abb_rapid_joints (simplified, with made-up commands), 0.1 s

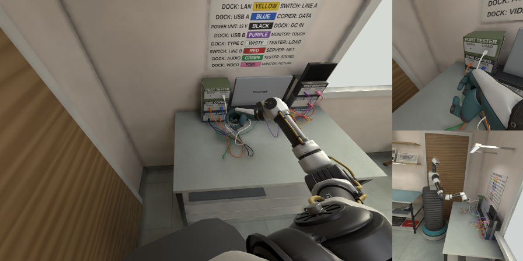R joints 15 50 87 91 -65 4, 501 -372 963, -2 69 -72, 100 5 2, 8, tips 18 30 106, 18 63 108, 6 44 74, -10 40 66, -22 39 60. Torso joints 396. Base. Head -21 47. Camera 72 -35 1498, 63 -25 -74, -37 -93 0
MoveAbsJ [14.9,50.3,86.9,91.5,-64.6,4.2], v10, fine, tool0;
g_MoveTo 7.9;
Set_thumb [17.8,30.5,106.4];
Set_index [17.8,63.1,108.0];
Set_middle [6.5,43.6,74.4];
Set_ring [-10.0,40.0,66.1];
Set_little [-21.6,38.8,59.7];
Set_torso [396.0];
Set_base [0.0,0.0,0.0];
Set_head [-21.5,46.6];

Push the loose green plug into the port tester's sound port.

MoveAbsJ [7.2,54.3,94.3,91.8,-57.2,-0.1], v400, fine, tool0;
g_MoveTo 8.2;
Set_thumb [17.3,30.2,106.9];
Set_index [17.1,63.2,108.0];
Set_middle [6.4,43.7,74.5];
Set_ring [-10.0,39.9,66.2];
Set_little [-21.4,38.8,59.7];
Set_base [0.1,-0.1,0.0];
Set_head [-21.6,46.6];
